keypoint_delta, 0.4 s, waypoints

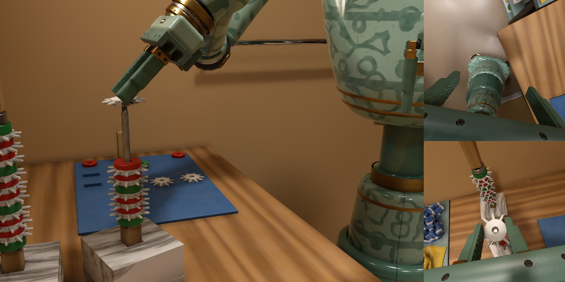R -120 98 585, -66 72 -24, -34 0 94, 35. L 326 112 557, 0 100 0, -95 0 30, 110. Base. Camera 393, 0 28 96, 100 -1 0

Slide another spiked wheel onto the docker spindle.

R500540500489501533513501467 L500500500 B500500500
